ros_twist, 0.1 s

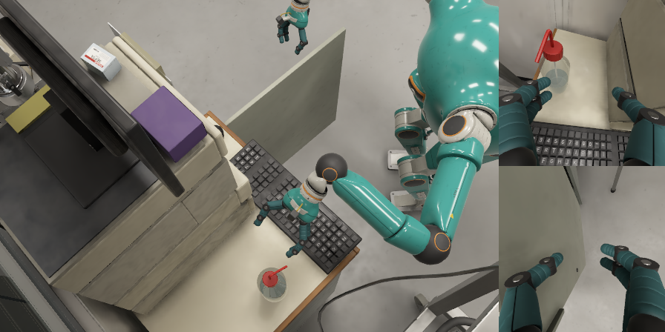R 536 -235 806, 21 34 -92, 61 -78 -15, 55, tips 0 -37 145, 12 36 146, -12 36 146. L 571 505 1087, 58 51 -64, 75 -64 16, 92, tips 0 55 146, 12 -54 146, -12 -54 146. Camera 499 804 2378, 10 -35 -93, -99 -2 -10

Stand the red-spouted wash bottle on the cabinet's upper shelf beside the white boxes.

right_twist: {linear: {x: 0.000, y: 0.000, z: 0.000}, angular: {x: 0.00, y: 0.00, z: 0.00}}
right_gripper: {position: 0.055}
right_thumb: {thumb_x: 0.000, thumb_y: 0.000, thumb_z: 0.000}
right_index: {index_x: 0.000, index_y: 0.000, index_z: 0.000}
right_middle: {middle_x: 0.000, middle_y: 0.000, middle_z: 0.000}
left_twist: {linear: {x: -0.019, y: 0.075, z: -0.133}, angular: {x: 0.35, y: -0.12, z: 0.41}}
left_gripper: {position: 0.092}
left_thumb: {thumb_x: 0.000, thumb_y: 0.000, thumb_z: 0.000}
left_index: {index_x: 0.000, index_y: 0.000, index_z: 0.000}
left_middle: {middle_x: 0.000, middle_y: 0.000, middle_z: 0.000}
